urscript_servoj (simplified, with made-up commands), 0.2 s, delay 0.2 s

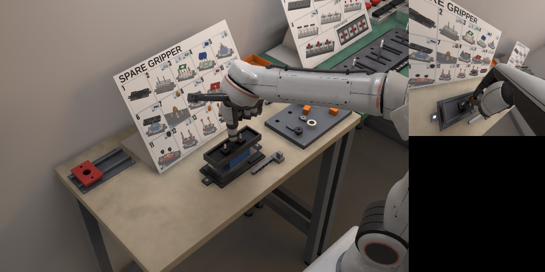R joints -22 -15 116 -59 78 56, 504 61 127, 2 1 -100, 72 -69 1, 2, tips 21 50 177, 22 82 178, 9 64 89, -15 60 80, -31 59 73. Torso joints 345. Base. Camera -169 690 942, 58 -46 -67, -65 -76 -4
servoj([-0.3907, -0.2653, 2.0288, -1.0308, 1.3632, 0.9772])
rq_move(252)
set_thumb([0.021, 0.050, 0.177])
set_index([0.022, 0.082, 0.178])
set_middle([0.009, 0.064, 0.089])
set_ring([-0.015, 0.060, 0.080])
set_little([-0.031, 0.059, 0.073])
set_torso([0.345])
set_base([0.000, 0.000, 0.0000])

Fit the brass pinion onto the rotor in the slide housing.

servoj([-0.3919, -0.2650, 2.0410, -1.0306, 1.3516, 0.9902])
rq_move(255)
set_thumb([0.023, 0.061, 0.174])
set_index([0.024, 0.072, 0.175])
set_ring([-0.015, 0.061, 0.079])
set_little([-0.030, 0.059, 0.073])
